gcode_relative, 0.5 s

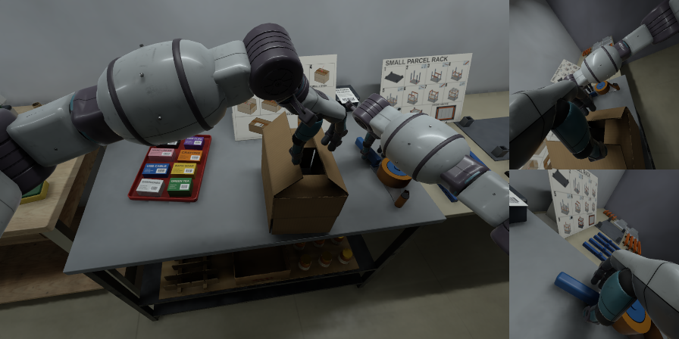R 773 -535 100, 1 0 -100, 19 -98 1, 51, tips 21 22 153, 30 94 154, 6 94 154. L 565 -199 357, 1 0 -100, -39 92 -1, 75, tips 22 -10 153, 30 -106 155, 6 -106 155. Base. Head -8 49. Camera 174 -10 756, 66 -9 -75, -13 -99 0

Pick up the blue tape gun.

T1 G91 G1 X-0.1 Y0.8 Z-5.5
T2 G91 G1 X0.0 Y0.0 Z0.0 A0.0 B0.0 C0.0 S75.3
